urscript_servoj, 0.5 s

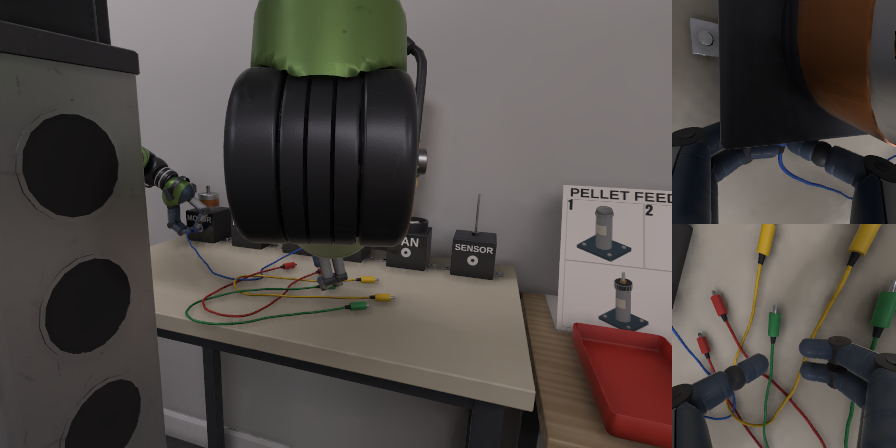R joints -19 -32 115 42 -25 122, 382 -85 45, 42 15 -90, -63 -66 -41, 26, tips 0 -22 130, 12 21 130, -12 21 131. L joints 32 31 45 56 -104 61, 575 363 33, 9 -37 -93, 5 -93 37, 5, tips 0 11 126, 12 -13 131, -12 -11 130. Torso joints 691. Base. Camera -303 -366 312, 91 34 -22, 35 -93 2
servoj([-0.3231, -0.5516, 2.0065, 0.7265, -0.4447, 2.1239]) # right
rq_move(203) # right
set_thumb([0.000, -0.022, 0.130]) # right
set_index([0.012, 0.021, 0.130]) # right
set_middle([-0.012, 0.021, 0.131]) # right
servoj([0.5535, 0.5441, 0.7900, 0.9757, -1.8238, 1.0663]) # left
rq_move(244) # left
set_thumb([0.000, 0.011, 0.126]) # left
set_index([0.012, -0.013, 0.131]) # left
set_middle([-0.012, -0.011, 0.130]) # left
set_torso([0.691])
set_base([0.000, 0.000, 0.0000])

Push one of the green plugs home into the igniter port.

servoj([-0.4127, -0.3583, 1.9462, 0.1466, -0.7279, 2.7898]) # right
set_middle([-0.012, 0.022, 0.131]) # right
servoj([0.5735, 0.4886, 0.9279, 0.9880, -1.8797, 1.1263]) # left
rq_move(203) # left
set_thumb([0.000, 0.022, 0.129]) # left
set_index([0.012, -0.022, 0.130]) # left
set_middle([-0.012, -0.021, 0.130]) # left
set_base([0.000, 0.000, 0.0006])
